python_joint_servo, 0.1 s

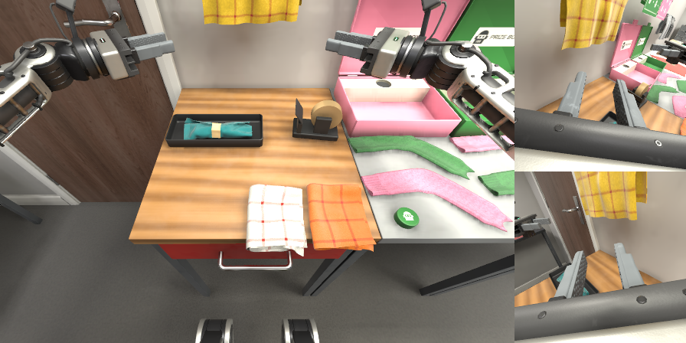R joints 52 46 -45 80 -45 36 -71, 619 -164 1045, 56 83 -3, 83 -56 0, 37. L joints 51 49 -45 78 -41 39 -74, 617 194 1043, 56 -82 -4, -83 -56 0, 36. Torso joints 385. Base. Head 0 52. Camera 115 0 1251, 62 0 -79, 0 -100 0
right.servo_j([0.906, 0.798, -0.788, 1.395, -0.778, 0.633, -1.242])
right.gripper.move(0.037)
left.servo_j([0.898, 0.849, -0.778, 1.366, -0.713, 0.684, -1.295])
left.gripper.move(0.036)
torso.move(0.385)
base.move(0.000, 0.000, 0.000)
head.move(0.000, 0.908)

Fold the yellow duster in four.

right.servo_j([0.904, 0.802, -0.786, 1.403, -0.777, 0.630, -1.241])
left.servo_j([0.896, 0.853, -0.777, 1.375, -0.712, 0.681, -1.293])
base.move(0.042, 0.000, 0.000)
